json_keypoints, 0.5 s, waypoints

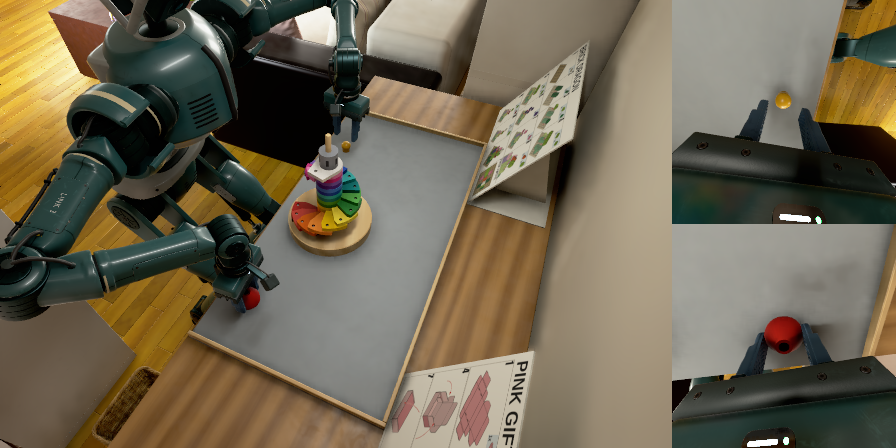R 310 -318 762, 0 0 -100, -3 -100 0, 47. L 361 201 809, 0 0 -100, -97 24 0, 44. Base. Camera 638 -686 1564, -21 59 -78, 95 32 -1
{"right": {"points": [310.7, -317.9, 881.8, 311.6, -284.5, 761.8, 309.4, -351.5, 761.8]}, "left": {"points": [361.8, 200.4, 929.1, 330.5, 208.4, 809.2, 392.4, 192.8, 809.0]}, "base": [0.0, 0.0, 0.000]}

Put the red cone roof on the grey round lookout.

{"right": {"points": [323.5, -285.4, 963.5, 324.2, -256.7, 843.5, 322.4, -314.1, 843.5]}}
